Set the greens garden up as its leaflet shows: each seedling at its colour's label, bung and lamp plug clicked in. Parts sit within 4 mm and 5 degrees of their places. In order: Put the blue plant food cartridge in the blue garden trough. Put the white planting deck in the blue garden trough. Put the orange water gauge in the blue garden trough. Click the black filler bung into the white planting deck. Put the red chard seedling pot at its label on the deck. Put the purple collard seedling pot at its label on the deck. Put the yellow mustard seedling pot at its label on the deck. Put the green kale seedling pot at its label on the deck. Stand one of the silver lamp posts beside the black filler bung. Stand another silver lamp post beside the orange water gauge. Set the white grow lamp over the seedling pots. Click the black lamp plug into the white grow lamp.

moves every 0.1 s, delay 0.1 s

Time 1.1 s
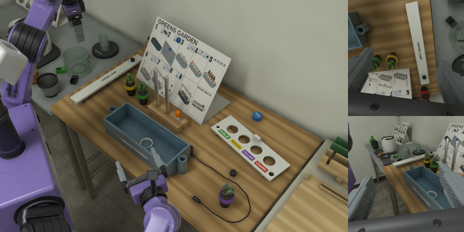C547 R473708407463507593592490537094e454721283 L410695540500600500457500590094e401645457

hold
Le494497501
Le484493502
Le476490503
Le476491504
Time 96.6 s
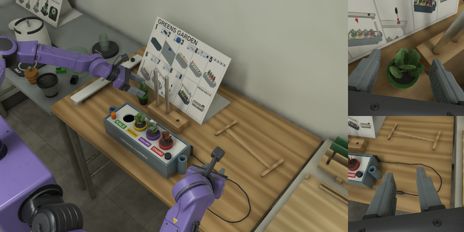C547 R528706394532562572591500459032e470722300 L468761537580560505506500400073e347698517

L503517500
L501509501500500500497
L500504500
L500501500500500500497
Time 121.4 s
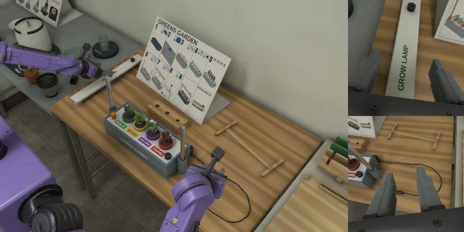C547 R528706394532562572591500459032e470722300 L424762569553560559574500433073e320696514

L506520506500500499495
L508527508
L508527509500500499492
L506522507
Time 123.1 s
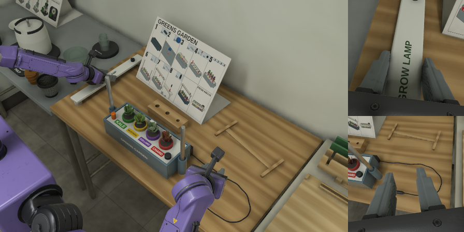C547 R528706394532562572591500459032e470722300 L427774573554560560574500433048e328701517

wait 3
L500489500
L500475500
L500455501
L500441500
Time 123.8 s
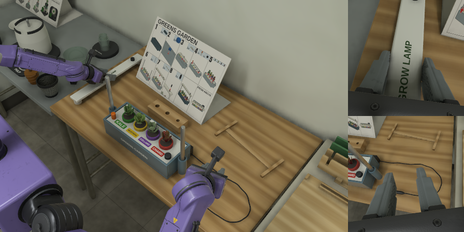C547 R528707395532562572591500459032e470722300 L427771573554560559574499433048e327699516

L500433500500500500500
L500430500
L500430500
L502429498
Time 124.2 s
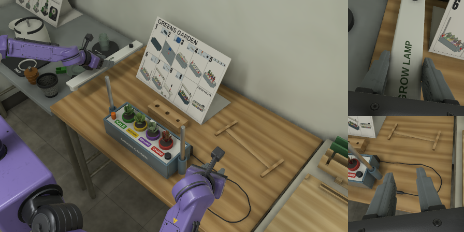C547 R528706394532562572591500459032e470722300 L427750573554560559574499433048e323691513

L505431492500503500500
L509434483500508500500
L516442471501514500500
L522451461501518499500
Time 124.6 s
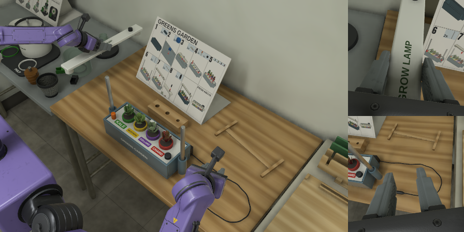C547 R528706395532562572591500459032e470722300 L429727571556561557572499430048e320683510

L526464454500521499500
L527475451500523499500
L527484449500523499500
L526489449500524499500
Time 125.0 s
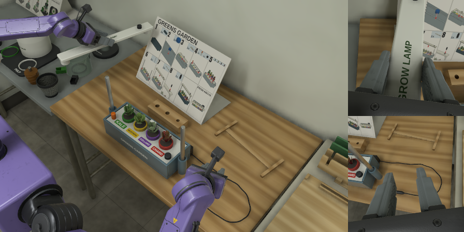C547 R528706394532562572591500459032e470722300 L437713556568560542553500415048e319680508

L526491448500524499500
L526492448500524500500
L526492448500523500500
L526492448500523500500
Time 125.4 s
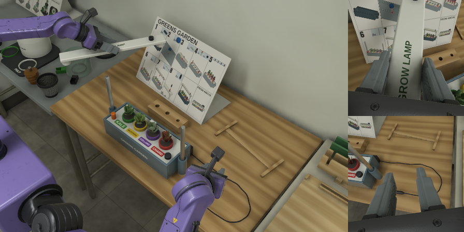C547 R528706395532562572591500459032e470722300 L446709538577560522527500404048e321680509

L525492448500523499500
L525492448499524499500
L524492448499524499500
L524492449499523499500
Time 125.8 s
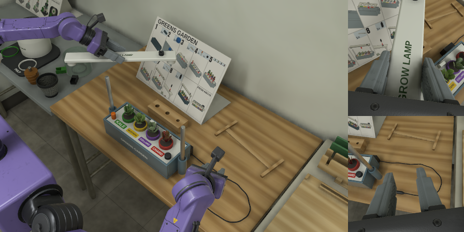C547 R528706394532562572591500459032e470722300 L455706520580560499499500400048e328680510

L524492448500523500500
L523492449500523500500
L523492448500523500500
L522492449499523499500
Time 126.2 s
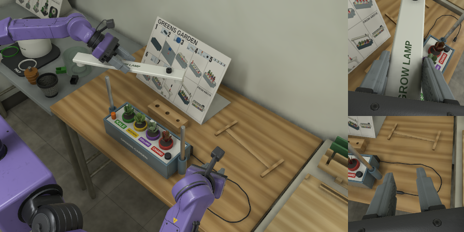C547 R528706395532562572591500459032e470722300 L463704502576560477471500404048e338680512

L522491449499523499500
L521493451499523499500
L518500457500520499500
L514508466500515499500
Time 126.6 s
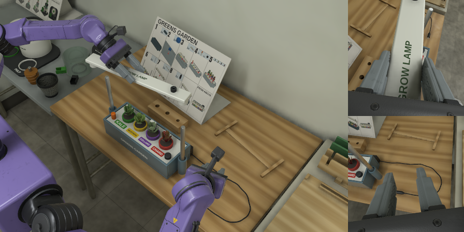C547 R528706395532562572591500459032e470722300 L471701484567560456445499416048e351681512

L508517479500509499500
L503522489499505500500
L500517496
hold
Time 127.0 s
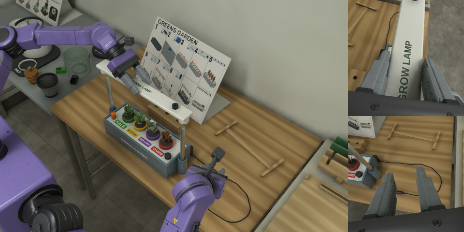C547 R528707394532562572591500459032e470722300 L475706475560559447434500425048e359684511

L500502500
hold
hold
L499504500501500499500
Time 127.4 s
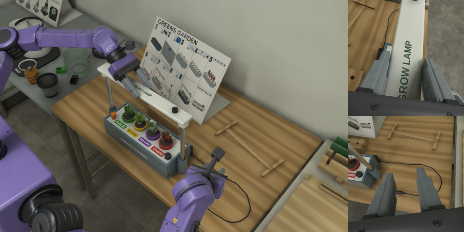C547 R528706394532562572591500459032e470722300 L475708475560559446433499425048e359685512

L499509500502500499500
L499512499
L499511500
L499510500e498499500
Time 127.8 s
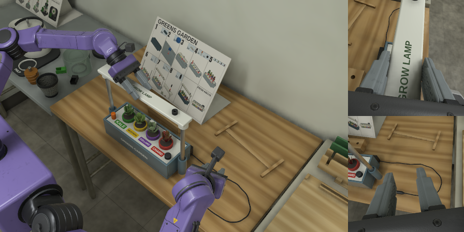C547 R528706395532562572591500459032e470722300 L475711475560560447433501425048e358686512

L499510500e499500500
L499510500
L499509500
L500506500
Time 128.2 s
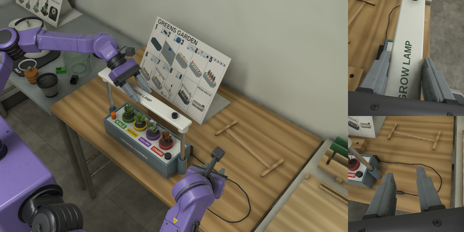C547 R528707394532562572591500459032e470722300 L475715475560560447433501425048e358686512

L500503500
hold
hold
L499500500501500500516
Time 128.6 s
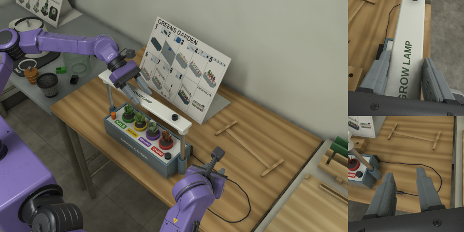C547 R528706394532562572591500459032e470722300 L475716475560560447433501425048e358687513

hold
hold
hold
R500501500 L499499501
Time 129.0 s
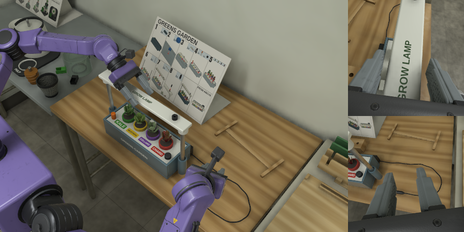C547 R528706394532562572591500459032e470722300 L474716475560560447433502425064e358687512

R499506502498496500500 L496494504
R498513505496492499500 L491488508
R497522508494487499500 L488481511
R495529511493484498500 L486476511
R495533511491481498500 L487471511
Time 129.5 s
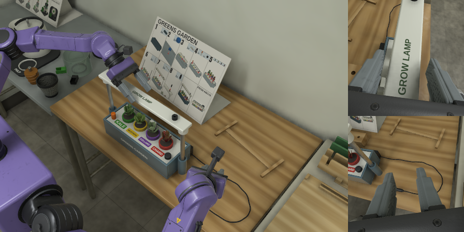C547 R527710396526564572594498467032e471721300 L472713477560560447433502425064e356686513

R495535512491480498500 L489468510
R495536511490480498500 L491470508
R495536511490480498500 L494476506
R495536511490480498500 L496485504
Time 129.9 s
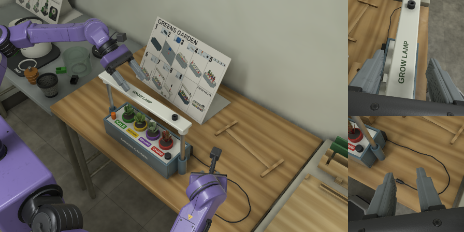C547 R526722400512571569599494490032e473719302 L468703480560560448433502425064e352683512

R496536511490480498500
R496536511490479498500
R496536511490479498503
R496535510491480498500
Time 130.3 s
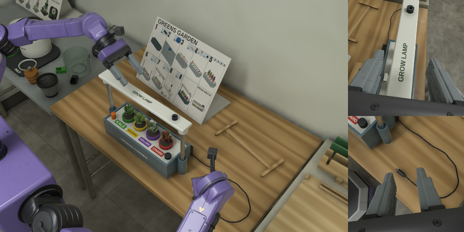C547 R524735404497579561598491516032e478715305 L467699481560560448433502425064e352682512

R496535510491480498500
R496535510491480498500
R496536510490480498500
R497535510490480497500
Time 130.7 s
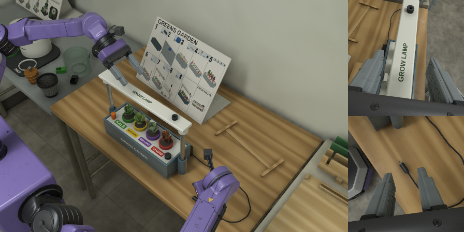C547 R523747407485586549591492540035e483710312 L467699481560560448433502425064e352682512

R497535509490480497500
R497534509491480498500
R497532508491481498500
R498527507493485498500
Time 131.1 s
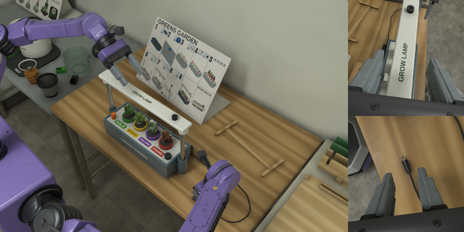C547 R522760411478591534578496562035e490705321 L467699481560560448433502425064e352682512

R499520505495489498500
R499511503497493499500
hold
hold
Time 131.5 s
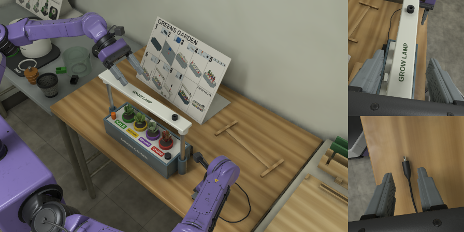C547 R521768413475594524568500574035e493703328 L467699481560560447433502425064e352682512

hold
R499510501
R498521502500500500497
R497528503
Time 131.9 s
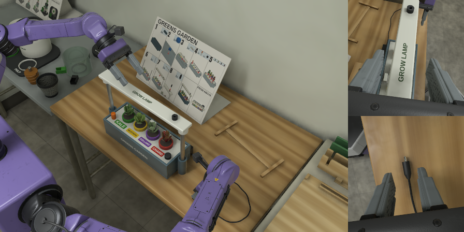C547 R521769413474594523567500574035e493703329 L467699481560560447433502425064e352682512

R497528503500501500494
R497522502
R497517501
R498509501
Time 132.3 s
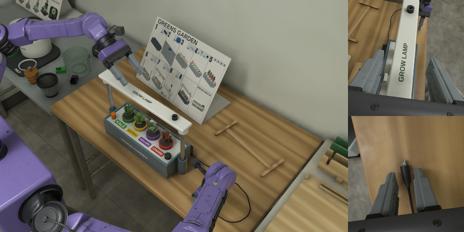C547 R520778414474594523567500574026e494705331 L467699481560560447433502425064e352682512

hold
hold
R500500500
R500500500500500500474
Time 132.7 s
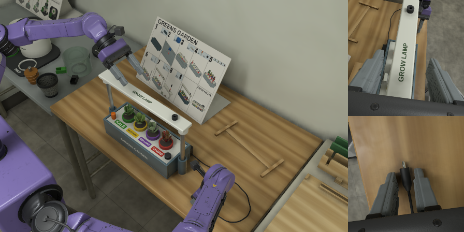C547 R520780414474594523567500574026e495705331 L467699481560560447433502425064e352682512

hold
hold
hold
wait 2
R500489500
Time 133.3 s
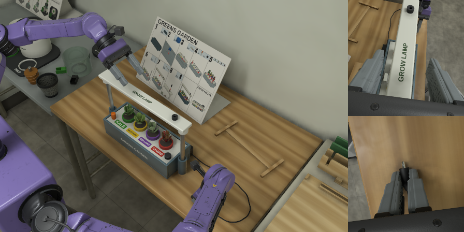C547 R520780414474594523567500574012e495705331 L467699481560560447433502425064e352682512

R499477500500499499500
R495463500499498495500
R488458500498495492500
R481459500497493487500
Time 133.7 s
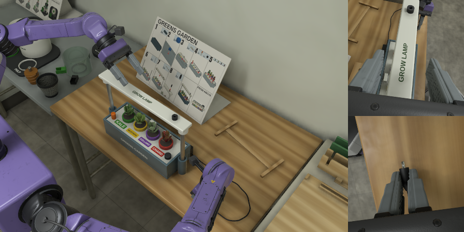C547 R519772414477595522566498575012e494704330 L467699481560560447433502426064e352682512

R476463500496491483500
R473467499496490481500
R473469500496490480500
R473470501495490480500
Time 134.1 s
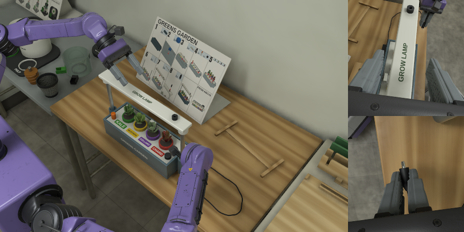C547 R511759414495598517557489582012e491701325 L467699481560560447433502426064e352682512

R475469503495490480500
R477468505495490480500e501488506
R479468506496489480500e501485509
R482468508496489480500e501480513
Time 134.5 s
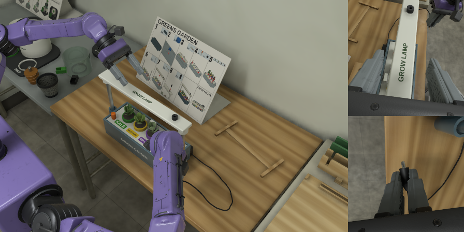C547 R502748415517598512543482589012e490697324 L467699481560560447433502426064e352682512

R484468510496490480500e501475516
R487468512495490480500
R489467514495490480500
R492467516495489480500
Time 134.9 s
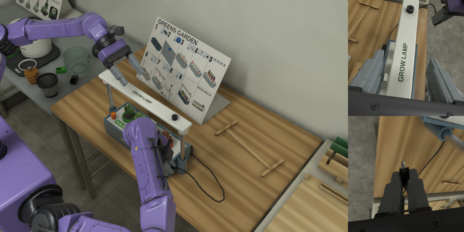C547 R497737419539591510526478594012e491689329 L467699481560560447433502426064e352682512

R494466518496489480500
R497466520496490480500
R498466522496490479500
R501466524496490479500
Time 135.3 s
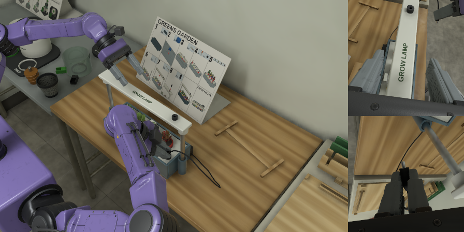C547 R495725425559580512508479597012e489678338 L467699481560560447433502426064e352682512

R503466526496489479500
R506465528496489480500
R507465530496489480500
R509465532496490480500
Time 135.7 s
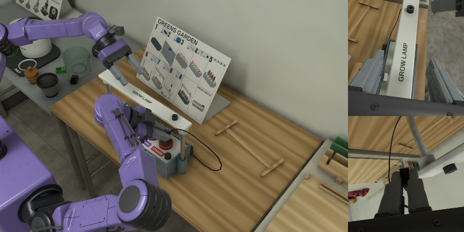C547 R496713434575564517491484598012e485668346 L467699481560560447433502425064e352682512

R509465533496490479500e488483521
R510467532496490480500
R509471530497490481500
R508484524497492485500
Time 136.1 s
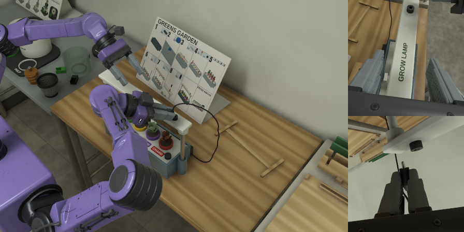C547 R499702446586546524477493597012e480661354 L467699482560560447433502425064e352682512

R505499518498494489500
R503513510499496493500
R501520505
R500517501
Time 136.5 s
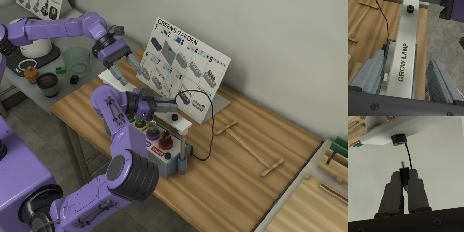C547 R501702452589535529470499595012e478660359 L467699481560560447433502425064e352682512

hold
hold
hold
hold
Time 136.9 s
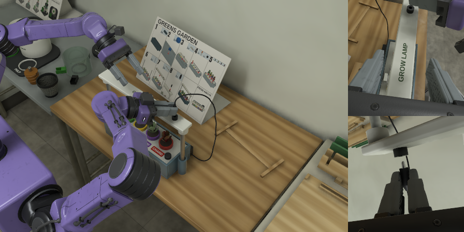C547 R501705452589534529469499595012e479660360 L467699481560560447433502426064e352682512

hold
R500504500
R500509500500500501500
R500511500
R500509500
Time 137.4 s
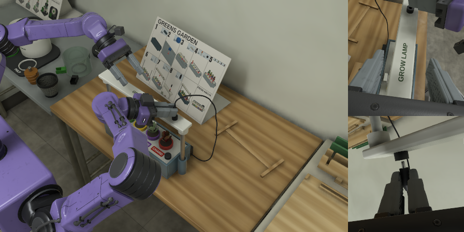C547 R501707452589535529469499595012e479661361 L467699481560560447433502425064e352682512

R500508500499500501500
R501509500499500502500
R501511500499500503500
R502512500498500504500
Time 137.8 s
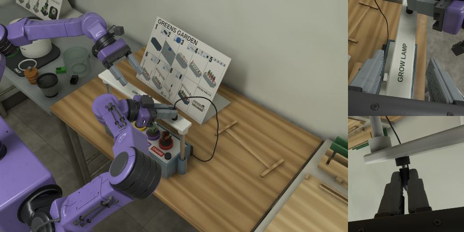C547 R501708452589535529469499595012e480661362 L467699481560560447433502426064e352682512

hold
hold
R501506499499501501500
R501503499500501500500
